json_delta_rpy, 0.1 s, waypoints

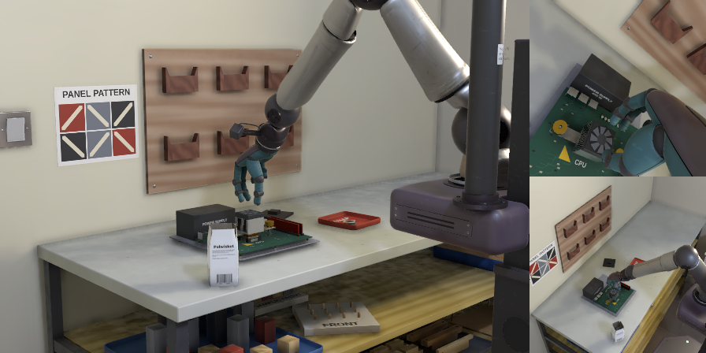R 526 223 120, 0 -4 -100, 100 0 0, 35, tips 15 22 124, 24 71 126, 6 72 125, -10 40 66, -21 39 59. Base. Camera -819 1132 445, 81 -57 -17, -58 -82 0

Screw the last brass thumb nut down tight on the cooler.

{"arm": {"position": {"x": -2.0, "y": 19.0, "z": 0.2}, "rotation": {"roll": -0.2, "pitch": 0.3, "yaw": 12.5}, "thumb": {"thumb_x": 0.1, "thumb_y": -0.2, "thumb_z": -0.1}, "index": {"index_x": -0.1, "index_y": -0.5, "index_z": -1.0}, "middle": {"middle_x": -0.1, "middle_y": 0.5, "middle_z": 0.0}, "ring": {"ring_x": 0.0, "ring_y": -0.1, "ring_z": 0.0}, "little": {"little_x": 0.2, "little_y": 0.0, "little_z": 0.0}}, "base": {"forward": 0.3, "left": 0.0, "turn_left": 0.0}}
